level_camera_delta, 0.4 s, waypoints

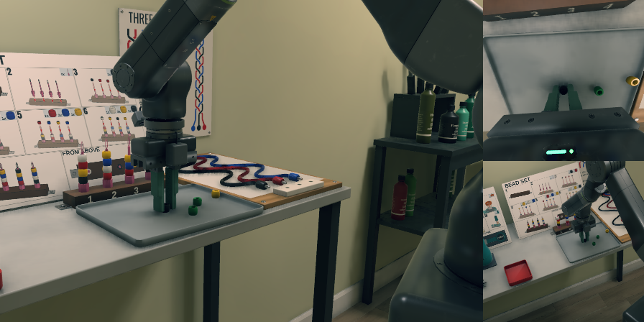R -131 252 819, 0 100 0, 70 0 72, 16. Camera 272, 1 20 98, 100 -3 0

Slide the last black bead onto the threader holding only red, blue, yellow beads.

R488445515500501500496
